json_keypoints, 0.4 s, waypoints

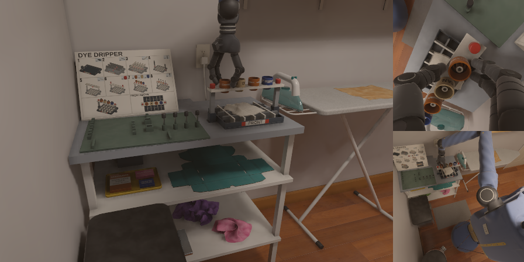R 123 -971 170, -1 -3 -100, 42 -91 2, 49, tips 0 -37 177, 15 35 178, -15 35 178. Base. Camera 619 -34 402, -34 -86 -39, -93 37 0
{"arm": {"points": [124.2, -967.6, 290.0, 107.9, -939.7, 169.4, 137.3, -1002.5, 170.8], "thumb": [0.0, -36.5, 176.7], "index": [15.2, 35.4, 178.4], "middle": [-15.2, 35.4, 178.1]}, "base": [0.0, 0.0, 0.000]}

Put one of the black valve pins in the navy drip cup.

{"arm": {"points": [124.5, -968.4, 304.1, 108.0, -940.2, 183.5, 137.7, -1003.7, 184.9], "thumb": [0.0, -37.1, 176.7], "index": [15.2, 35.9, 178.4], "middle": [-15.2, 35.5, 178.0]}}
